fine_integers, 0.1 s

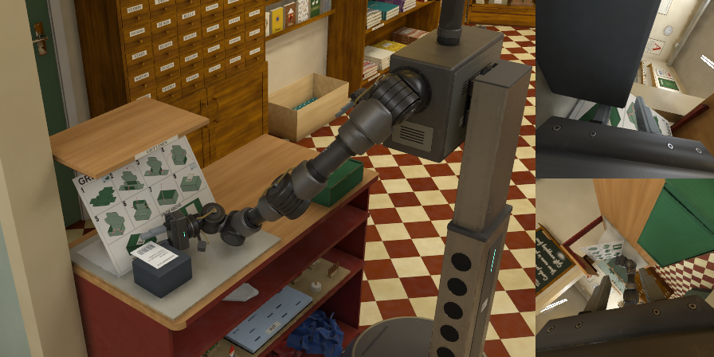R 416 -97 220, 34 85 -40, -51 -19 -84, 49. L 587 667 86, 37 93 -5, 2 5 100, 36. Base. Camera -655 1751 1213, 52 -69 -50, -80 -60 0
41647,-9717,22018,-18316,7665,223,4944,58743,66674,8632,3948,20705,19694,3600,0,0,0

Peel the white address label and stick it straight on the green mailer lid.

41667,-9728,22011,-18328,7670,222,4944,58682,66702,8659,3943,20708,19691,3600,4,0,-3
